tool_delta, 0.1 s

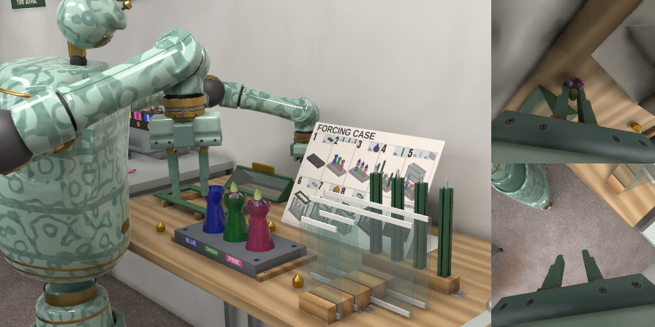R -104 286 988, 0 100 0, 100 0 0, 34. L 159 528 1851, 0 100 0, -35 0 -94, 17. Base. Camera 600, -1 24 97, 100 5 0

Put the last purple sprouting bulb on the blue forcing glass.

R500500500 L500500490500500500499 B500500500
